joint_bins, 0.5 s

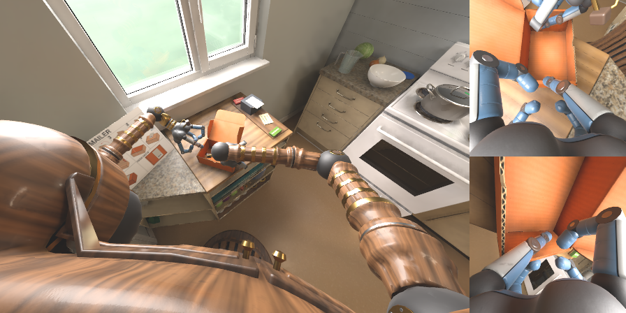R joints 4 60 -100 101 28 -96 127, 578 166 50, 52 -6 -85, 74 -46 49, 16, tips 0 -1 180, 34 0 132, 0 34 132, -32 -1 128. L joints 85 55 -92 92 103 -85 49, 565 371 86, -1 -75 -66, -72 -46 53, 14, tips 0 -1 178, 35 0 132, 0 -35 132, -34 0 132. Torso joints 446. Base. Camera 100 23 817, 52 16 -84, 30 -96 0

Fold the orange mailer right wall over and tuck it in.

137 127 128 130 136 144 111 15 128 128 128 128 128 128 128 128 128 127 129 131 128 128 128 128 128 128 128 0 128 129 129 128 128 128 128 128 128 128 128 128 128 128 128 128
